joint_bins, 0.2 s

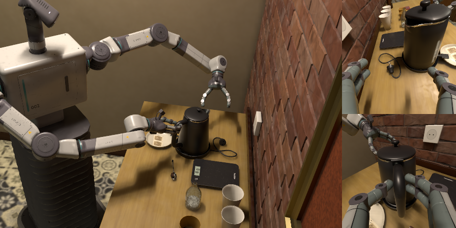R joints 58 -19 -83 58 -104 19 -116, 371 476 193, 10 93 -35, 99 -10 0, 22, tips 0 -20 146, 12 19 147, -12 20 147. L joints 58 100 -107 55 7 79 130, 332 764 180, 62 -56 -56, -75 -64 -18, 115, tips 0 65 146, 12 -68 146, -12 -65 147. Torso joints 299. Camera 1429 -423 1286, -62 51 -60, 60 80 5

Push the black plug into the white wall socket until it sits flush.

128 128 128 128 128 128 129 43 128 128 128 128 128 128 128 128 128 131 128 121 131 135 122 125 201 128 124 128 128 135 128 128 134 128 128
